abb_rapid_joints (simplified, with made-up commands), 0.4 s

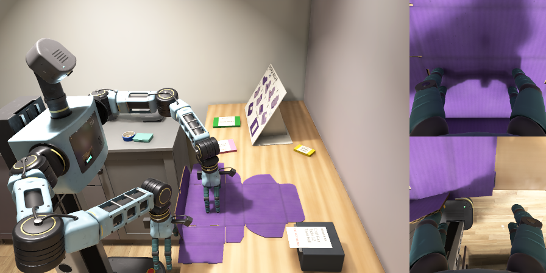R joints 96 61 -110 121 -96 78 -32, 397 -236 881, -1 -5 -100, 4 -100 5, 112, tips 19 -66 131, 19 66 131, -19 66 131, -19 -66 131. L joints 88 10 -104 69 -87 75 -29, 524 16 864, 2 0 -100, 2 -100 0, 112, tips 19 66 131, 19 -67 131, -19 -67 131, -19 66 131. Torso joints 683. Base. Camera 643 -847 1643, -13 85 -51, 99 9 -9
T_ROB_R: MoveAbsJ [96.3,60.7,-110.5,120.6,-96.2,78.5,-32.0], v10, fine, tool0;
T_ROB_R: g_MoveTo 111.7;
T_ROB_R: Set_thumb [18.7,-65.8,131.3];
T_ROB_R: Set_index [18.6,66.1,131.0];
T_ROB_R: Set_middle [-18.6,66.0,131.0];
T_ROB_R: Set_ring [-18.6,-66.0,131.3];
T_ROB_L: MoveAbsJ [88.2,10.1,-104.0,69.3,-87.4,75.3,-29.5], v10, fine, tool0;
T_ROB_L: g_MoveTo 111.7;
T_ROB_L: Set_thumb [18.6,66.4,130.7];
T_ROB_L: Set_index [18.6,-66.8,131.3];
T_ROB_L: Set_middle [-18.6,-66.9,130.6];
T_ROB_L: Set_ring [-18.6,65.7,130.8];
Set_torso [683.5];
Set_base [0.0,0.0,0.0];

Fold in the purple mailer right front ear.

T_ROB_R: MoveAbsJ [94.8,45.8,-109.1,103.6,-92.1,76.5,-34.4], v200, fine, tool0;
T_ROB_R: Set_thumb [18.7,-65.9,131.2];
T_ROB_R: Set_index [18.6,66.2,131.7];
T_ROB_R: Set_middle [-18.6,66.0,131.7];
T_ROB_R: Set_ring [-18.6,-65.6,131.2];
T_ROB_L: MoveAbsJ [87.0,10.2,-104.7,69.1,-88.1,74.0,-29.8], v20, fine, tool0;
T_ROB_L: Set_thumb [18.5,65.6,130.9];
T_ROB_L: Set_index [18.6,-66.2,131.8];
T_ROB_L: Set_middle [-18.6,-68.8,129.7];
T_ROB_L: Set_ring [-18.6,65.9,130.6];
